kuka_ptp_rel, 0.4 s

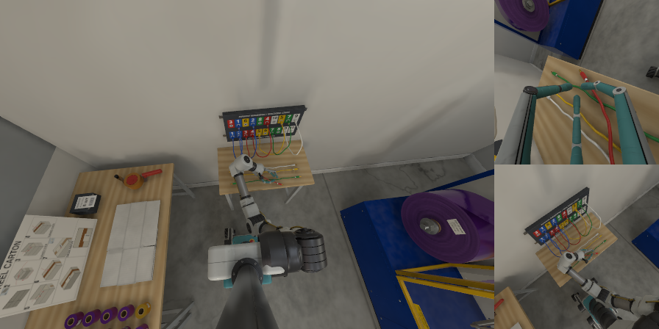R joints 16 -19 -11 80 -63 -114 -80, 462 -233 62, -13 -73 -68, 12 67 -74, 21, tips 0 -17 200, 15 8 200, -15 9 200. Torso joints 432. Base. Camera 45 -8 1137, 44 -4 -90, -9 -100 0

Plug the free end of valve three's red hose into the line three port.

PTP_REL {A1 -0.08, A2 0.12, A3 0.21, A4 -0.28, A5 0.20, A6 0.35, A7 0.22}
GRIP(21.6)
